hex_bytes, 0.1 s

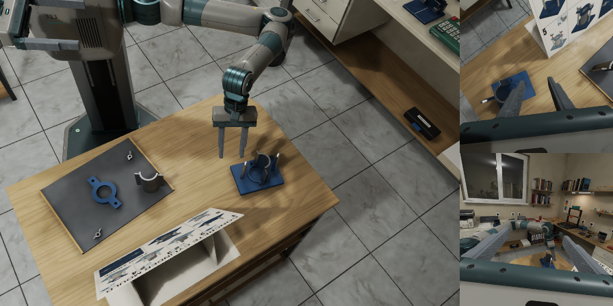R -314 691 769, 99 7 9, 9 6 -99, 128. L 105 1053 635, 2 94 -34, -100 0 -8, 54. Base. Camera 2052, 8 85 51, 100 -10 0

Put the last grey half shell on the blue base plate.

8008008008008008000007EB9238068427FE74C85C800800800
